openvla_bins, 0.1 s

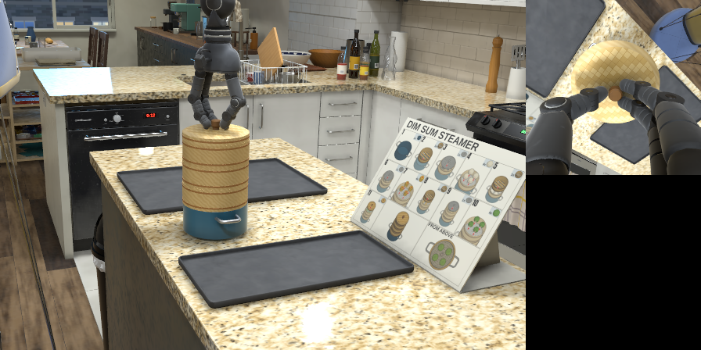R -105 -128 1466, -3 96 29, -87 -16 47, 16, tips 0 -21 176, 15 19 178, -15 18 178. Base. Camera 583, 3 -96 -29

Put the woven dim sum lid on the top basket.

128 128 128 128 128 128 36 128 128 128 128 128 128 128 129 128 128 128 128
